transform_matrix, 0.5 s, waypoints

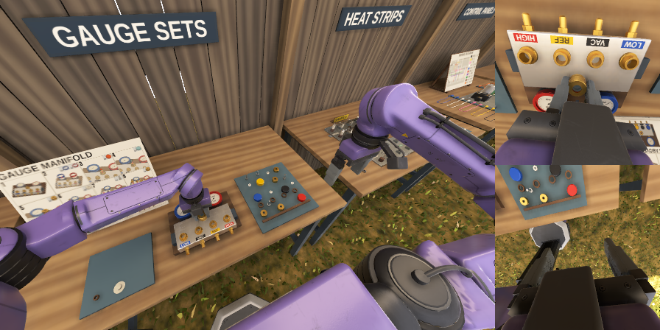R 303 -417 274, 0 0 -100, 0 -100 0, 94. L 465 7 65, 0 0 -100, 10 100 0, 32. Base. Camera 124 -33 641, 64 -28 -72, -40 -92 0
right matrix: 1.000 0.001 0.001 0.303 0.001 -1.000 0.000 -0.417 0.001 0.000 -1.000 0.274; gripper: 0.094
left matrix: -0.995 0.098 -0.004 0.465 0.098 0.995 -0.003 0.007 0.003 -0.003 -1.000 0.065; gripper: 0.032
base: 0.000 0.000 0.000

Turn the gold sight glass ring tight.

right matrix: 1.000 0.000 0.000 0.303 0.000 -1.000 0.000 -0.417 0.000 0.000 -1.000 0.274
left matrix: -0.258 0.966 -0.003 0.465 0.966 0.258 0.001 0.006 0.002 -0.003 -1.000 0.065; gripper: 0.001
